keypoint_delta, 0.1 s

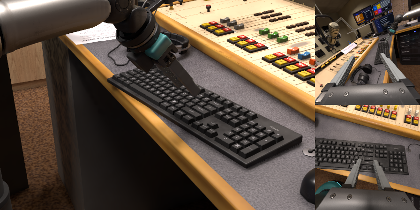R 50 310 731, 52 77 37, 58 0 -82, 37. L -209 156 1140, 81 11 -58, -58 29 -76, 80. Camera 390, 0 43 90, 100 1 0

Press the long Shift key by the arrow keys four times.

R492478494477500533523500468 L500500500
